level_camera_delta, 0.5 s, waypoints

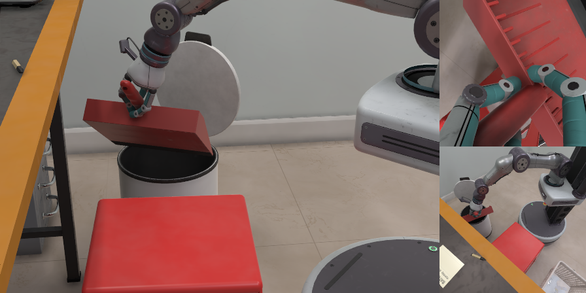R -180 521 1234, -40 90 16, 90 36 26, 7, tips 0 2 119, 17 10 122, -7 4 123. Camera 1070, 0 44 90, 100 0 0

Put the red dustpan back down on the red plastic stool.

R547499397529442511493t500509494i488493493m513493492
